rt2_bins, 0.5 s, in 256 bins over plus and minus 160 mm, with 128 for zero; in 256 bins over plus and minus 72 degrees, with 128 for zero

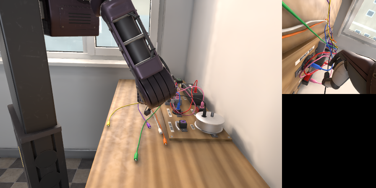R 461 -130 89, 80 -48 -36, 54 84 10, 11, tips 14 23 91, 15 56 91, 5 36 63, -9 34 56, -18 33 50. Base. Camera -185 -641 420, 60 71 -36, 77 -64 3

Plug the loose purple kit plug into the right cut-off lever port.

0 103 129 143 127 167 161 219 128 128 128 128 128 128 128 128 128 128 128 128 128 128 128 128 128 128
